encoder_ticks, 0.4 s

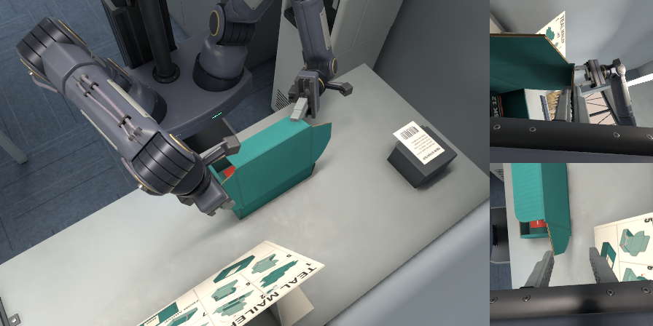R joints -12 30 -3 62 4 88 -81, 532 -133 1003, 0 38 -93, 100 1 0, 51. L joints -15 29 -41 127 105 96 -83, 453 124 957, 53 -83 19, -33 0 94, 2. Torso joints 361. Base. Camera 814 -271 1689, -40 28 -88, 56 83 1
1909,2386,2015,2749,2088,3055,1127,51,1883,2380,1582,3488,3237,3135,1100,2,361,0,0,2048

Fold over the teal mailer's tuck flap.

1910,2386,2015,2749,2089,3056,1127,51,2058,2511,1767,3380,3213,3262,794,0,361,0,0,2048
